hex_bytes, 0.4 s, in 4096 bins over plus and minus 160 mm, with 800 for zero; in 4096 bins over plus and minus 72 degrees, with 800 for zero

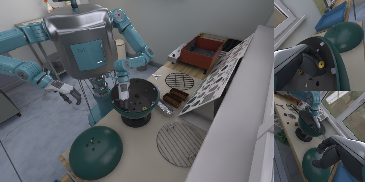R -339 489 461, 10 99 -2, 98 -10 -20, 33, tips 15 23 124, 23 71 125, 7 71 125. L -105 586 508, -6 100 -2, -20 0 98, 27, tips 15 -27 124, 24 -68 126, 6 -69 125. Base. Camera 1492, -4 68 73, 100 5 0

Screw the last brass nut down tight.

800800800800800800A898008008008008008008008008008007EB81B804809618F2180F7B77E67F582B7E88008137E7800800800
